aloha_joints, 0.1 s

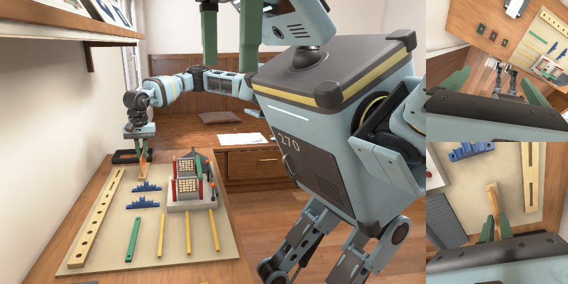R joints 131 68 -111 99 -87 81 -45, 495 -424 87, 0 0 -100, 97 -25 0, 14. L joints 166 38 -97 86 -53 115 -126, 438 229 460, 0 0 -100, 0 -100 0, 110. Torso joints 388. Base. Camera 592 573 478, -34 -88 -34, -93 37 -2
[2.895, 0.669, -1.685, 1.502, -0.919, 1.999, -2.200, 1.00, 2.293, 1.184, -1.932, 1.731, -1.515, 1.410, -0.785, 0.12, 0.388, 0.000, 0.000, 0.000]

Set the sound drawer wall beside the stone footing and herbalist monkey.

[2.895, 0.668, -1.685, 1.502, -0.919, 1.999, -2.200, 1.00, 2.292, 1.182, -1.931, 1.730, -1.515, 1.410, -0.785, 0.00, 0.388, 0.000, 0.000, 0.000]
